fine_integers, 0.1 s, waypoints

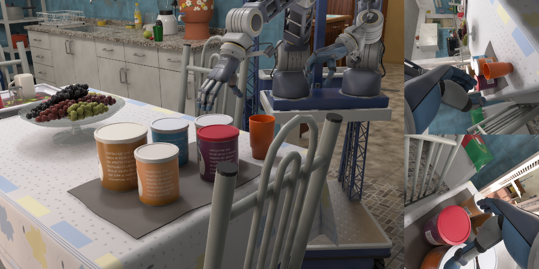R 794 -421 190, 0 0 -100, 77 -64 0, 81, tips 12 -28 92, 18 106 93, 4 107 94, -11 107 91. L 655 -154 209, 60 -29 -75, 29 95 -13, 28, tips 12 -19 104, 17 -59 105, 3 -60 105, -10 -60 102. Camera 1828 -471 493, -94 -1 -35, 0 100 -3
79353,-42096,18994,-28422,-13323,-68,8060,1247,-2796,9237,1768,10618,9331,358,10710,9372,-1068,10652,9084,65460,-15430,20909,3062,24138,-2962,2788,1240,-1901,10448,1733,-5922,10524,336,-5977,10508,-996,-5997,10231

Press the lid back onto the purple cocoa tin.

78375,-41229,20623,-28453,-13385,35,8060,1256,-2802,9239,1773,10643,9287,364,10775,9313,-1044,10751,9050,65449,-15310,20858,3059,24136,-2958,2837,1271,-1854,10455,1730,-5928,10522,343,-5965,10523,-994,-6016,10235
